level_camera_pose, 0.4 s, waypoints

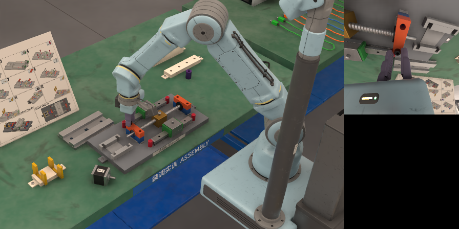R -89 1140 1351, -1 100 -1, -35 -1 -94, 18. Base. Camera 1217, 3 63 77, 100 -4 0
R478785588499600499465499406018 B500500500

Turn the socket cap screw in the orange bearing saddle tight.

R480785588499600499556500417018
